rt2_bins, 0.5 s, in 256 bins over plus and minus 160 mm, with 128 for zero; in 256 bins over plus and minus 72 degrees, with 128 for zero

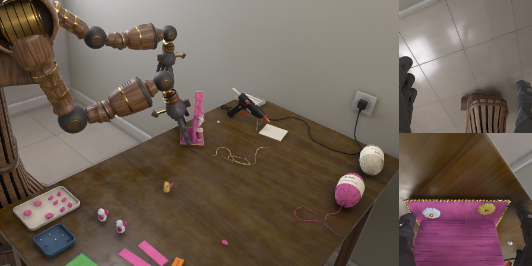R 602 -258 19, 39 -11 -91, 26 96 0, 126, tips 0 -76 145, 23 98 134, 0 74 147, -23 101 131. L 699 236 13, 0 0 -100, 0 -100 0, 126, tips 0 76 145, 23 -74 147, 0 -74 147, -23 -74 147. Camera 69 -1421 814, 39 76 -53, 91 -40 9

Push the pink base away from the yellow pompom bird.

0 128 127 140 128 128 128 0 128 128 128 128 128 128 128 128 128 128 128 128 128 128 128 128 128 128 0 128 128 128 128 128 128 128 128 128 128 128 128
